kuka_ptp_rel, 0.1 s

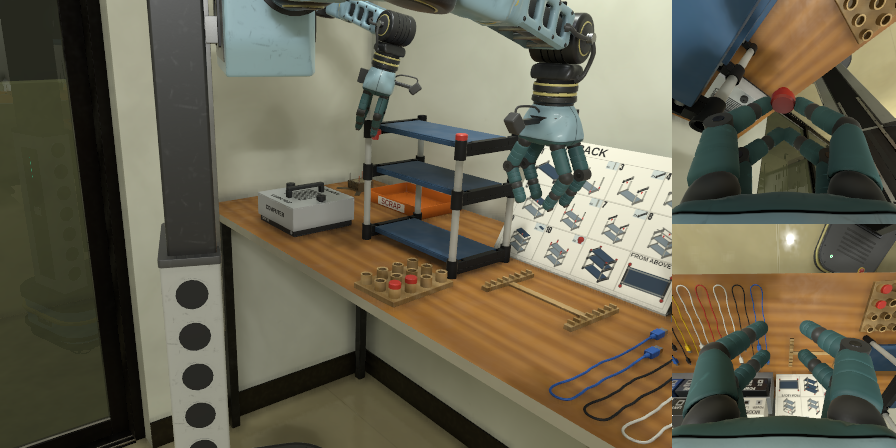R joints 89 81 -105 114 83 -76 -77, 403 -361 1061, 0 0 -100, -37 93 0, 32, tips 19 -24 131, 19 24 131, -19 24 131, -19 -24 131. L joints 91 57 -107 131 -89 86 -39, 293 191 1076, -24 9 -97, -39 -92 1, 17, tips 19 16 130, 19 -18 131, -19 -5 127, -19 5 127. Torso joints 881. Base. Camera -92 -1131 1297, 22 92 -31, 97 -23 1

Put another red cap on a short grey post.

L: PTP_REL {A1 0.92, A2 3.62, A3 0.61, A4 -0.45, A5 0.34, A6 1.84, A7 -3.90}
L: GRIP(2.0)
L: SET_ring({ring_x 0.0, ring_y 1.0, ring_z 1.0})
